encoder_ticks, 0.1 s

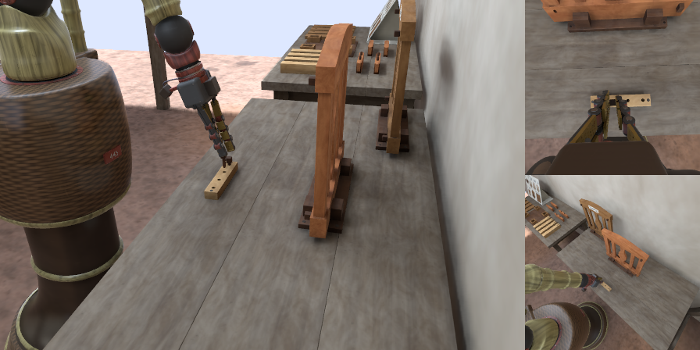R joints -14 -15 78 98 65 -2 -60, 452 97 88, 34 5 -94, 16 -99 0, 12. Torso joints 212. Base. Camera 942 -796 553, -35 81 -47, 92 39 -2
1890,1878,2930,3164,2783,2028,1365,12,212,0,0,2048

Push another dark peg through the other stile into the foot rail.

1891,1882,2920,3171,2783,2029,1365,0,212,0,0,2048
